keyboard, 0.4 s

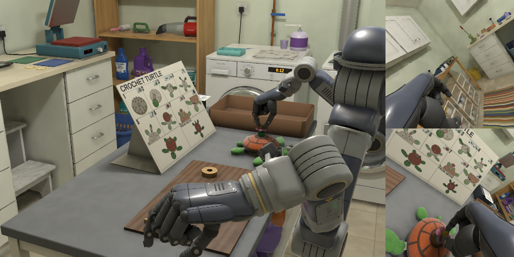R 236 495 1387, -5 100 4, -84 -7 54, 3, tips 15 35 124, 16 60 125, 7 45 63, -10 43 56, -22 42 51. L -35 372 523, -49 87 -4, 87 50 6, 27, tips 15 -18 124, 15 -76 125, 7 -44 74, -10 -40 66, -21 -39 60. Base. Camera 597, 0 35 94, 100 0 0

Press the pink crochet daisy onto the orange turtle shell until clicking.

R> z7 thumb -1 -10 1 index -1 10 1
